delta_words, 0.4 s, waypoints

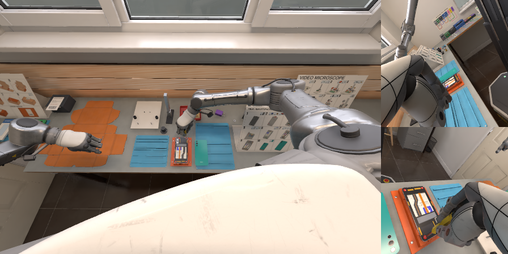R -27 722 380, -1 100 -3, -80 -2 -60, 4, tips 17 42 133, 25 62 135, 7 63 134, -11 36 73. L -408 595 217, 30 95 0, -95 30 0, 0, tips 23 -48 87, 19 -50 134, 6 -47 80, -11 -44 71. Base. Head -18 60. Camera 836, 0 87 50, 100 0 0

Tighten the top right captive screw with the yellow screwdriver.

R down 2 tipaway 1 cw 32 close 4t504519493i498491497m499490495r500501499 L right 0 tipaway 0t500500500i499499500m500500500r500500500 B500500500 E501500
